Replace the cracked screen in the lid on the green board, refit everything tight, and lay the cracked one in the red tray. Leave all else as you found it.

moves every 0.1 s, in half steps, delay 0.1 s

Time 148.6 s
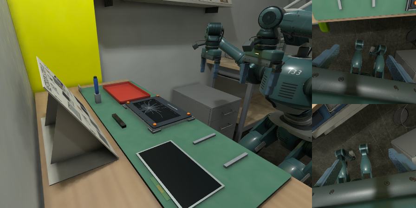C524 R571561480501600500473500596110e592518551 L587550398500600499473501596110e642508348

hold
R500496500 L500496500
R500486500e500486500 L500486500e500486500
R500472500e500470500 L500472500e500470500
R500458500e500460500 L500458500e500460500
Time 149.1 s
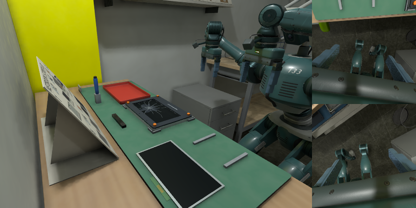C524 R571559480501600500473500596110e592517551 L587548398500600499473501596110e642507348

R500450500e500456498 L500450500e500456502
R500450500e500456498 L500450500e500456502
R500456500e500458500 L500458500e500458500
R500458500e500458500 L500458500e500458500
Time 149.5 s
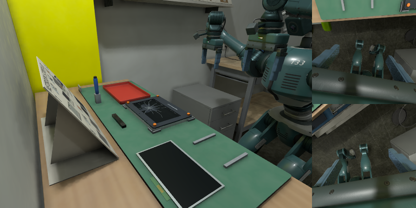C524 R571548480501600500473500596110e592508551 L587538398500600499473501596110e642498348

R500458500e500458500 L500458500e500458500
R500460500e500458500 L500460500e500458500
R500460500e500458500 L500460500e500458500
R500460500e500458500 L500458500e500458500
